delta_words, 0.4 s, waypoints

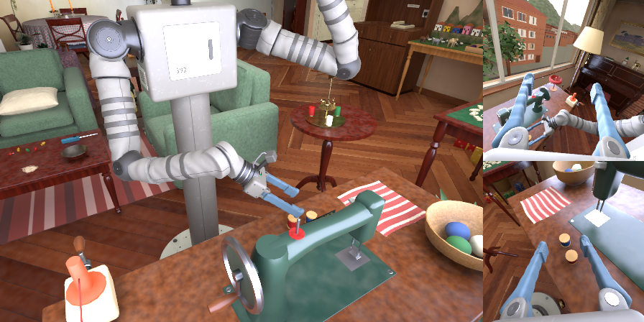R 147 550 627, 82 57 -1, -1 0 -100, 71. L 112 21 760, -42 13 -90, -91 -10 41, 124. Camera 1386, 0 55 84, 100 1 0

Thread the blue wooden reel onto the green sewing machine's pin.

R right 53 down 58 near 2 ccw 12 close 14 L right 0 tipaway 0
